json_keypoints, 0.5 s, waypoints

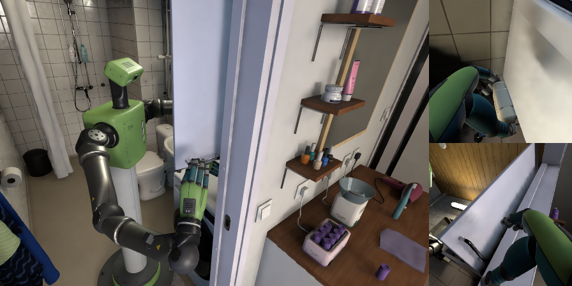R 539 -383 1279, -4 99 -12, -11 11 99, 96, tips 15 -12 123, 21 104 125, 4 106 125, -12 107 121, -28 104 102. L 508 128 964, 48 61 -63, -81 59 -4, 75, tips 14 -3 125, 21 -93 126, 4 -94 125, -12 -88 121, -28 -89 109. Camera 695 -925 1695, -17 87 -46, 97 22 6
{"right": {"points": [544.2, -501.6, 1293.0, 545.5, -389.2, 1221.4, 532.2, -376.0, 1335.9], "thumb": [15.0, -12.3, 122.7], "index": [20.6, 104.2, 124.7], "middle": [4.3, 106.1, 124.9], "ring": [-12.4, 107.0, 121.5], "little": [-28.5, 104.4, 102.2]}, "left": {"points": [451.0, 54.7, 1040.2, 470.0, 155.9, 962.3, 546.5, 99.8, 966.0], "thumb": [13.6, -3.3, 124.6], "index": [21.5, -93.0, 125.7], "middle": [4.1, -93.5, 125.2], "ring": [-12.5, -87.9, 121.4], "little": [-27.9, -89.0, 109.3]}}

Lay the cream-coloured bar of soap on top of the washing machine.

{"right": {"points": [544.3, -501.2, 1293.1, 545.5, -388.8, 1221.5, 532.2, -375.6, 1336.0], "thumb": [15.1, -13.1, 122.4], "index": [20.7, 105.8, 123.8], "middle": [4.3, 106.3, 124.8], "ring": [-12.4, 107.1, 121.4], "little": [-28.5, 104.7, 102.3]}, "left": {"points": [453.1, 77.8, 960.1, 476.8, 174.9, 882.4, 541.9, 128.2, 885.4], "thumb": [13.8, -26.1, 123.6], "index": [20.8, -80.9, 126.6], "middle": [4.9, -84.6, 125.4], "ring": [-12.5, -87.7, 121.3], "little": [-27.8, -89.0, 109.5]}}
